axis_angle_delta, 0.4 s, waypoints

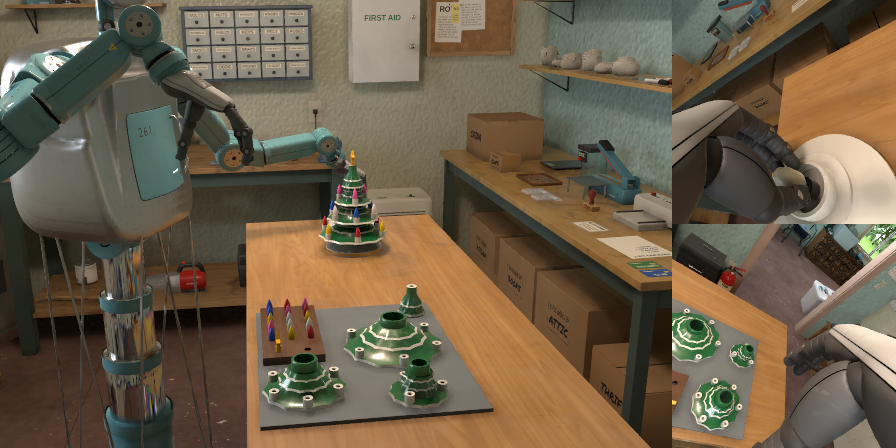R 428 -371 413, 0 0 -100, 100 0 0, 96, tips 15 -12 123, 21 106 124, 4 106 125. L 412 646 82, -2 0 -100, -59 -81 1, 15, tips 17 -31 124, 23 -61 125, 6 -62 124. Base. Camera 921 -1424 619, -25 93 -28, 97 26 -2

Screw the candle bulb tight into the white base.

right position: 0.1 0.0 0.0; rotation: -0.86 0.35 -0.36 0.1
left rotation: -0.01 0.00 -1.00 45.7; gripper: 0.1; thumb: -0.1 -0.6 -0.2; index: 0.1 0.0 0.0; middle: 0.0 0.3 -0.1
base: 0.0 -0.1 0.0
